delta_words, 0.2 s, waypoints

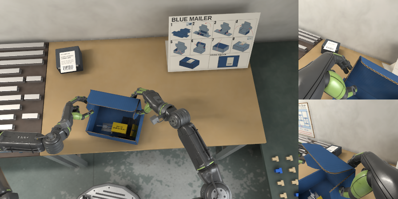R -55 1085 384, -65 76 2, -26 -25 93, 50, tips 15 15 125, 23 80 125, 6 80 125, -10 41 66, -22 39 59. L -262 1097 379, 72 56 42, 50 2 -87, 39, tips 15 -18 124, 25 -74 125, 9 -71 125, -10 -41 59, -22 -41 54. Base. Camera 1290, 0 94 35, 100 0 0

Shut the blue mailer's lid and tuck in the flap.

R left 9 down 4 near 3 tipaway 1 cw 1 open 1t501499500i500500500m500499500r500500500l501500499 L right 10 down 4 near 6 cw 3 open 6t500500500i497491497m498497500r500501504l500500503 B500500500
